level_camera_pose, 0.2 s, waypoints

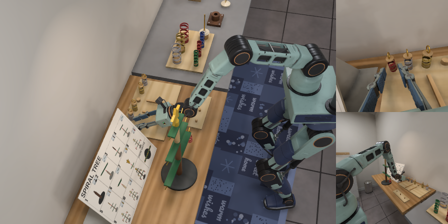R -224 1576 1128, -88 46 7, 9 0 100, 38. Base. Camera 2435, -4 80 60, 100 5 0
R444894532412546507509500600038 B500500500

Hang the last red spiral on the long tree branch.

R438897533412547507509500600038
